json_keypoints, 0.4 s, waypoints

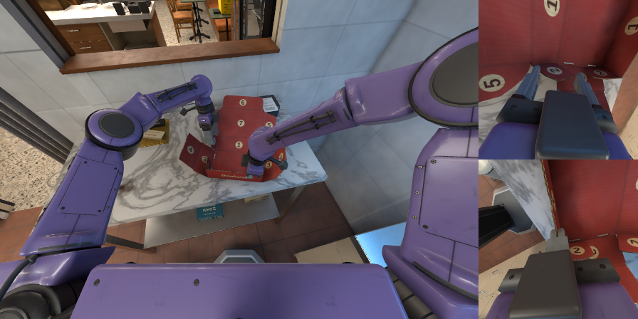R 431 -41 66, 6 14 -99, 99 -11 5, 3. L 616 118 84, -22 -11 -97, -97 12 21, 70. Base. Head 0 55. Camera 122 -1 611, 57 0 -82, 0 -100 0
{"right": {"points": [423.9, -57.4, 184.7, 419.9, -39.9, 65.5, 442.2, -42.3, 66.5]}, "left": {"points": [642.0, 131.2, 199.9, 572.2, 123.0, 92.8, 659.3, 112.3, 74.4]}, "base": [0.0, 0.0, 0.000], "head": [-0.001, 0.961]}

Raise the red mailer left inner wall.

{"right": {"points": [425.3, -57.7, 182.4, 421.7, -40.6, 63.3, 441.6, -42.9, 64.0]}, "left": {"points": [571.5, 139.5, 209.1, 512.8, 129.6, 95.6, 601.4, 119.7, 86.1]}, "base": [0.1, 0.0, 0.000]}
